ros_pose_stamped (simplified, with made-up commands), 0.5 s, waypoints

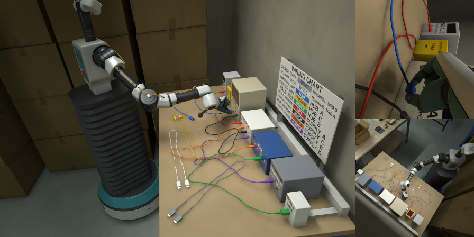R 529 -583 889, 63 -32 -71, 50 86 6, 4, tips 15 35 125, 16 61 126, 7 45 62, -10 43 55, -22 42 51. Base. Camera -354 -1494 1658, 43 73 -53, 83 -56 -10
pose: {position: {x: 0.5291, y: -0.5830, z: 0.8888}, orientation: {x: 0.252, y: 0.888, z: -0.075, w: 0.377}}
gripper: {position: 0.0036}
thumb: {thumb_x: 0.0147, thumb_y: 0.0347, thumb_z: 0.1248}
index: {index_x: 0.0164, index_y: 0.0612, index_z: 0.1259}
middle: {middle_x: 0.0068, middle_y: 0.0453, middle_z: 0.0624}
ring: {ring_x: -0.0101, ring_y: 0.0429, ring_z: 0.0554}
little: {little_x: -0.0220, little_y: 0.0417, little_z: 0.0506}
base: {forward: 0.0000, left: 0.0000, turn_left: 0.000}

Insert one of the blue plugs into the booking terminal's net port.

pose: {position: {x: 0.5326, y: -0.5844, z: 0.8865}, orientation: {x: 0.256, y: 0.887, z: -0.075, w: 0.376}}
gripper: {position: 0.0000}
thumb: {thumb_x: 0.0165, thumb_y: 0.0494, thumb_z: 0.1203}
index: {index_x: 0.0183, index_y: 0.0462, index_z: 0.1207}
middle: {middle_x: 0.0068, middle_y: 0.0453, middle_z: 0.0623}
ring: {ring_x: -0.0108, ring_y: 0.0435, ring_z: 0.0554}
little: {little_x: -0.0215, little_y: 0.0417, little_z: 0.0507}
